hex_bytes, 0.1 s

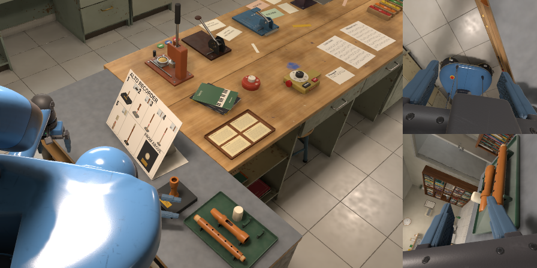R -14 1294 891, 99 6 -11, -11 82 -57, 52. L -488 1190 1071, 0 100 0, 99 0 10, 94. Base. Camera 1409, 4 71 70, 100 -6 0

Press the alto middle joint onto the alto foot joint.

8378108637898618AF732800800800800800800000800800800
